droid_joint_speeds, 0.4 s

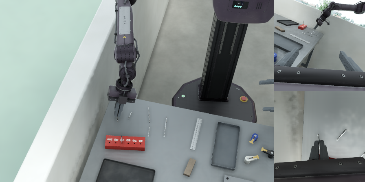R joints 63 78 -78 87 -55 -17 84, 513 -525 37, 34 -19 -92, -12 96 -24, 3. L joints 47 63 -82 100 -11 48 -120, 438 79 111, 3 -99 -11, -97 -6 25, 110. Torso joints 729. Camera 1531 -391 1437, -63 -3 -77, -6 100 1

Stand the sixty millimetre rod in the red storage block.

[0.10, -0.20, -0.11, 0.23, 0.12, -0.83, -1.16, 1.00, 0.00, 0.00, 0.00, 0.00, 0.00, 0.00, 0.00, 0.00, 0.000]
